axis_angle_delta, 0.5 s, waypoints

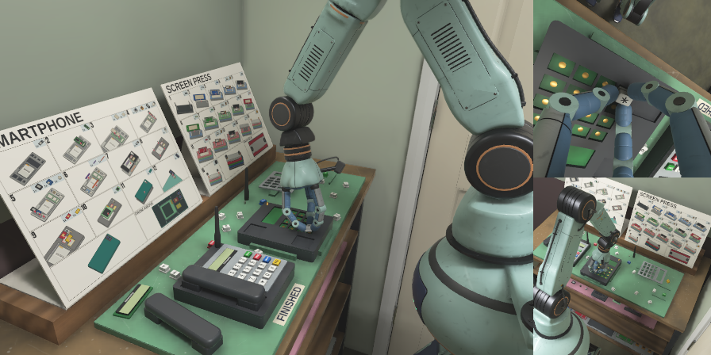R 315 -21 58, -26 18 -95, 6 98 17, 12, tips 0 -13 146, 14 7 147, -11 8 146. Base. Camera 159 755 526, 29 -86 -41, -95 -32 2

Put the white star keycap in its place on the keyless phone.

position: -0.1 0.1 -0.1; rotation: -0.73 0.56 -0.39 0.2; gripper: 2.2; thumb: 0.0 -0.5 0.0; index: 0.4 0.2 0.0; middle: -0.5 0.2 0.0
base: 0.0 0.0 0.0
